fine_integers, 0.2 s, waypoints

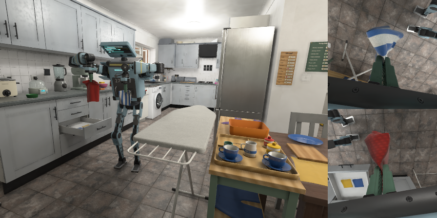R 442 -170 1122, 0 1 -100, 100 0 0, 4. L 445 167 1040, 1 0 -100, -100 0 -1, 4. Base. Camera 1915 784 1207, -96 -17 -20, -18 98 3
44240,-17049,112242,-22146,-22202,-81,443,44464,16651,103951,-22145,22217,-112,367,0,0,0

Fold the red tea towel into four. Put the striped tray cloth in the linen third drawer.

44250,-17037,112206,-22185,-22151,-69,0,44406,16569,103846,-22126,22229,-69,495,240,5,-611
